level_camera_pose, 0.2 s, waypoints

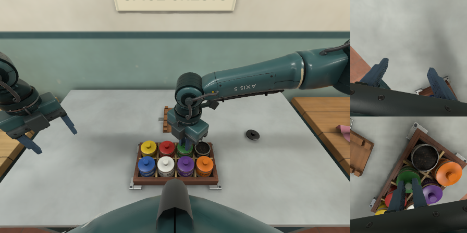R 32 420 286, 0 100 0, 70 0 -71, 15. L -325 352 257, 1 100 0, 71 0 71, 80. Base. Head 0 46. Camera 501, 0 72 70, 100 0 0
R508605321500600500570500429015 L419588314501600500571500571080 B500500500 E500500

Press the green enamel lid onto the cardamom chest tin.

R508608321500600500571500430000
